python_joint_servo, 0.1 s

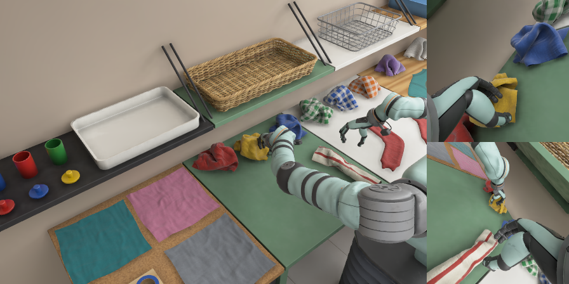R joints 31 61 -33 130 67 -83 61, 432 -198 143, 0 0 -100, 91 42 0, 41, tips 12 13 105, 18 66 105, 4 66 106. L joints 71 11 -66 43 40 -46 66, 672 -6 40, 16 -3 -99, -97 21 -16, 32, tips 13 -17 104, 18 -62 105, 3 -62 105. Torso joints 238. Base. Camera -129 776 1028, 63 -43 -65, -58 -81 -4
right.servo_j([0.544, 1.068, -0.569, 2.270, 1.178, -1.450, 1.068])
right.gripper.move(0.041)
right.move_thumb(0.012, 0.013, 0.105)
right.move_index(0.018, 0.066, 0.105)
right.move_middle(0.004, 0.066, 0.106)
left.servo_j([1.235, 0.194, -1.155, 0.749, 0.700, -0.807, 1.154])
left.gripper.move(0.032)
left.move_thumb(0.013, -0.017, 0.104)
left.move_index(0.018, -0.062, 0.105)
left.move_middle(0.003, -0.062, 0.105)
torso.move(0.238)
base.move(0.000, 0.000, 0.000)

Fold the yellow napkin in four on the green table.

right.move_thumb(0.013, 0.013, 0.105)
right.move_index(0.018, 0.065, 0.105)
left.servo_j([1.234, 0.191, -1.157, 0.742, 0.697, -0.801, 1.152])
left.gripper.move(0.033)
